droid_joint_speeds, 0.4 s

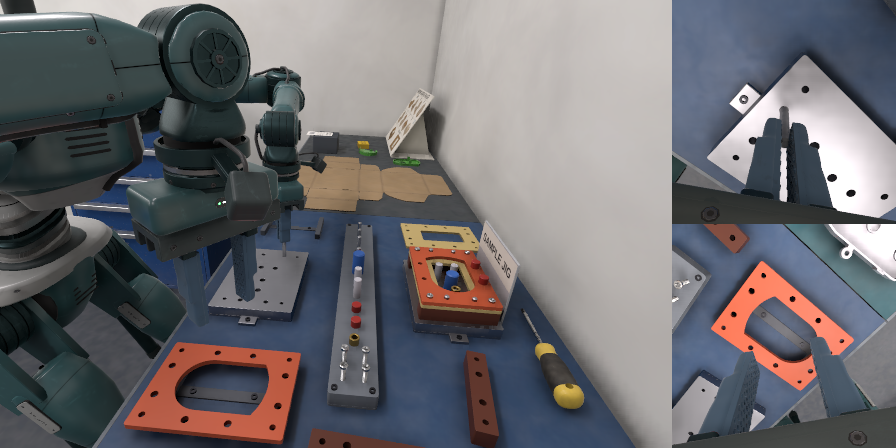R joints 106 64 -95 114 -80 96 -93, 403 -285 988, 0 0 -100, -61 -80 0, 40. L joints 91 30 -98 113 -92 83 -67, 385 73 871, 0 0 -100, 50 -87 0, 7. Torso joints 344. Base. Camera 522 -551 1202, -5 90 -43, 100 7 4

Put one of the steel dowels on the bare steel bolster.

[0.00, 0.00, 0.00, 0.00, 0.00, 0.00, 0.00, 0.64, -0.07, -0.01, -0.05, -0.02, -0.08, -0.05, 0.00, 1.00, 0.000, 0.000, 0.000, 0.000]
